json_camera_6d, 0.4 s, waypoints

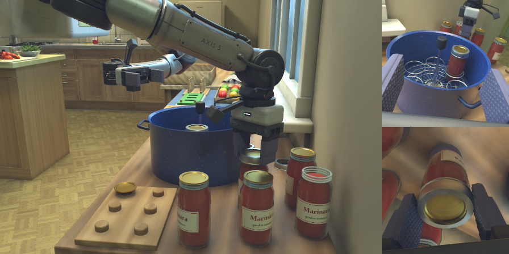R 130 53 702, 0 96 28, -64 -21 74, 57. L -127 -148 1036, 75 19 -64, -66 21 -72, 86. Base. Camera 378, 0 -96 -28
{"right": {"position": [0.130, 0.053, 0.702], "rotation": [-0.769, 0.178, -0.614, -0.640, -0.210, 0.739], "gripper": 0.057}, "left": {"position": [-0.127, -0.148, 1.036], "rotation": [-0.002, -0.960, -0.281, -0.664, 0.211, -0.718], "gripper": 0.086}, "base": [0.000, 0.000, 0.000]}

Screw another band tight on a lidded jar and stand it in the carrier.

{"right": {"position": [0.128, -0.022, 0.688], "rotation": [-0.393, 0.260, -0.882, -0.919, -0.102, 0.380], "gripper": 0.047}, "left": {"position": [-0.127, -0.147, 1.037], "rotation": [-0.001, -0.959, -0.282, -0.664, 0.211, -0.717], "gripper": 0.086}, "base": [0.000, 0.000, 0.000]}
